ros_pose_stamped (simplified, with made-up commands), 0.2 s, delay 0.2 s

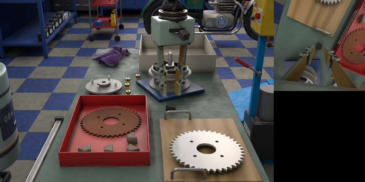R 705 13 89, 0 0 -100, -95 -30 0, 38. Camera 635 -1069 561, -4 91 -41, 100 4 -1
pose: {position: {x: 0.7046, y: 0.0135, z: 0.0888}, orientation: {x: -0.807, y: 0.591, z: -0.001, w: 0.001}}
gripper: {position: 0.0379}

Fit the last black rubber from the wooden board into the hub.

pose: {position: {x: 0.7043, y: 0.0132, z: 0.0607}, orientation: {x: -0.807, y: 0.591, z: -0.001, w: 0.001}}
